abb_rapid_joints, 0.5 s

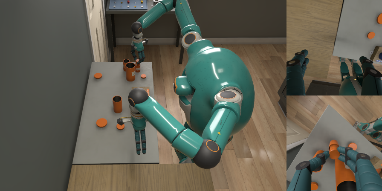R joints 66 114 -70 123 102 -68 -96, 312 -442 91, 0 2 -100, -53 84 2, 18, tips 0 -20 145, 12 16 146, -12 16 147. L joints 94 77 -61 111 -74 100 -33, 420 255 228, 0 0 -100, 0 -100 0, 126, tips 0 75 145, 12 -74 147, -12 -74 147. Torso joints 472. Base. Camera 521 887 1119, -13 -69 -71, -98 17 1
T_ROB_R: MoveAbsJ [66.4,113.7,-70.4,123.4,101.9,-67.6,-96.3], vmax, fine, tool0;
T_ROB_R: g_MoveTo 18.5;
T_ROB_R: Set_thumb [0.0,-19.5,145.1];
T_ROB_R: Set_index [11.5,15.8,146.2];
T_ROB_R: Set_middle [-11.5,16.3,146.6];
T_ROB_L: MoveAbsJ [94.3,77.5,-60.6,110.6,-74.2,99.7,-33.1], vmax, fine, tool0;
T_ROB_L: g_MoveTo 126.1;
T_ROB_L: Set_thumb [0.0,75.1,145.4];
T_ROB_L: Set_index [11.5,-74.1,146.5];
T_ROB_L: Set_middle [-11.5,-74.1,146.5];
Set_torso [472.3];
Set_base [0.0,0.0,0.0];

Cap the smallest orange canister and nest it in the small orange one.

T_ROB_R: MoveAbsJ [64.6,112.3,-71.7,123.4,99.5,-65.0,-95.2], vmax, fine, tool0;
T_ROB_R: g_MoveTo 3.0;
T_ROB_R: Set_thumb [0.0,-5.4,139.8];
T_ROB_R: Set_index [11.5,5.6,142.2];
T_ROB_R: Set_middle [-11.5,5.2,142.6];
Set_base [0.1,0.0,0.0];
